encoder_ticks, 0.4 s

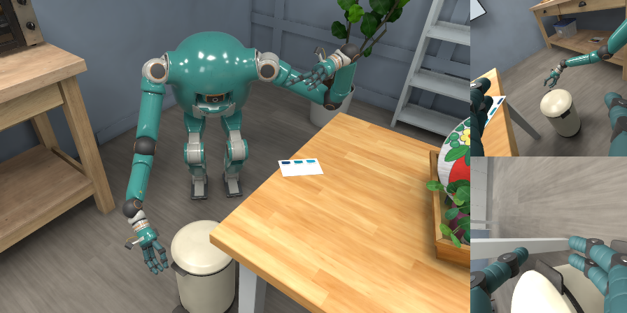R joints 72 24 13 53 -124 43 -73, 790 -238 384, 73 41 -54, -31 -51 -80, 46, tips 0 -32 145, 12 31 147, -12 31 147. L joints 48 66 58 120 -54 89 -132, 428 293 883, 37 -88 -31, -88 -23 -41, 126, tips 0 75 145, 12 -74 147, -12 -74 147. Torso joints 136. Camera 1533 -65 1468, -77 9 -63, 11 99 1
2863,2324,2200,2655,638,2534,1219,46,0,-32,145,12,31,147,-12,31,147,2591,2802,2704,3410,1434,3063,550,126,0,75,145,12,-74,147,-12,-74,147,136

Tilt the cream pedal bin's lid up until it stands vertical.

2922,2314,2209,2515,682,2488,1144,46,0,-32,146,12,31,147,-12,31,147,2591,2801,2704,3410,1434,3063,549,126,0,75,145,12,-74,147,-12,-74,147,137
